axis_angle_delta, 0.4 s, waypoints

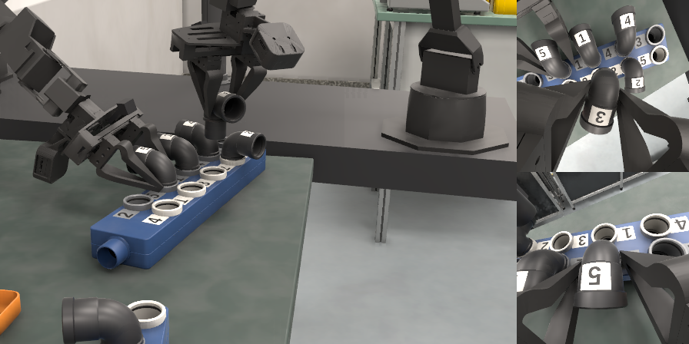R 468 105 47, 4 78 -63, 100 -5 0, 43. L 417 171 131, -15 -18 -97, -72 70 -2, 30. Camera 1301 392 377, -92 -18 -34, -20 98 2

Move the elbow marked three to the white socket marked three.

right position: 0.0 0.0 0.0; gripper: 4.3
left position: 0.7 0.1 -3.4; rotation: -0.04 0.20 0.98 5.7; gripper: 2.0
